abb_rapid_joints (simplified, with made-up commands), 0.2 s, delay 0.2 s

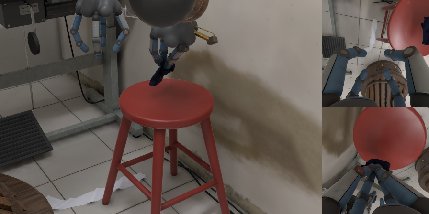R joints 31 52 -90 79 65 -61 -119, 716 28 574, 9 42 -90, -97 24 1, 7, tips 0 -12 182, 9 -1 183, -2 14 182, -11 3 183. L joints -63 53 101 103 -51 -88 100, 599 212 583, 0 1 -100, 81 -58 0, 73, tips 0 46 179, 46 0 179, 0 -46 179, -46 0 179. Torso joints 202. Camera -4 -967 1078, 51 72 -47, 82 -57 1
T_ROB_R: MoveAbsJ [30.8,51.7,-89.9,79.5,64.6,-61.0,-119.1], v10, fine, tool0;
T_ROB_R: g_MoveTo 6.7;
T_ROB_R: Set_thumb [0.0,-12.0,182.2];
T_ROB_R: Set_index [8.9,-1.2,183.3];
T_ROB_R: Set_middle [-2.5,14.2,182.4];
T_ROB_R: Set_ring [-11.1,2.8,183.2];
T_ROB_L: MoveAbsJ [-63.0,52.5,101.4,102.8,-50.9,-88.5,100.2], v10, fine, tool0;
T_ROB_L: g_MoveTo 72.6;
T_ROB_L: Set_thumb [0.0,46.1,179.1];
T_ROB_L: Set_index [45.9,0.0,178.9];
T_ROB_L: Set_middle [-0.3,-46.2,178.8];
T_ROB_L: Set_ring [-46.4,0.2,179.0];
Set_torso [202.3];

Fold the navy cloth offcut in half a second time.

T_ROB_R: MoveAbsJ [28.8,55.5,-94.2,81.1,59.3,-60.2,-125.0], v100, fine, tool0;
T_ROB_R: g_MoveTo 0.0;
T_ROB_R: Set_thumb [0.0,6.3,171.5];
T_ROB_R: Set_index [-16.5,0.5,169.6];
T_ROB_R: Set_middle [-0.4,-10.0,168.5];
T_ROB_R: Set_ring [12.2,-0.1,170.1];
T_ROB_L: MoveAbsJ [-63.0,52.6,101.3,102.9,-51.0,-88.6,100.2], v10, fine, tool0;
T_ROB_L: g_MoveTo 73.1;
T_ROB_L: Set_thumb [0.0,46.0,179.0];
T_ROB_L: Set_index [46.3,0.0,178.8];
T_ROB_L: Set_middle [-0.3,-46.7,178.9];
T_ROB_L: Set_ring [-46.7,0.2,179.1];
Set_torso [201.4];
